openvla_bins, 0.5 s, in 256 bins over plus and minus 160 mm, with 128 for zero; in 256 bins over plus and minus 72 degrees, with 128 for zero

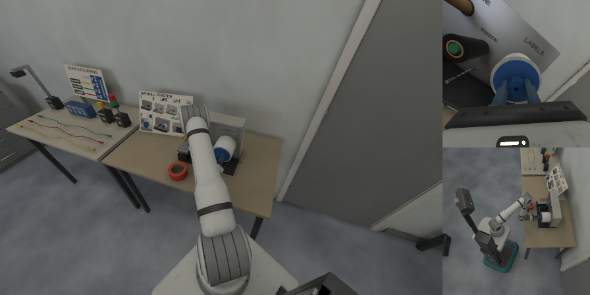R -7 52 961, 33 -66 68, 70 -31 -64, 34. Base. Head -46 44. Camera 842, 0 -72 -70

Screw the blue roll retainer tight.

129 128 128 123 138 117 114 128 128 128 128 128
